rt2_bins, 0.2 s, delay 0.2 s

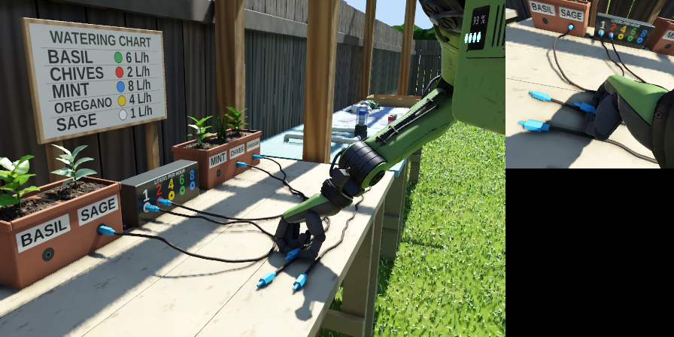R 270 -300 -4, 14 36 -92, 81 -58 -11, 2, tips 18 34 105, 19 59 106, 6 43 72, -10 40 64. Base. Camera 344 396 370, 1 -96 -26, -100 -2 0

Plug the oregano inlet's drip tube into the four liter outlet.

0 133 125 139 121 130 120 255 128 130 127 128 125 127 128 128 126 128 128 126 128 128 128
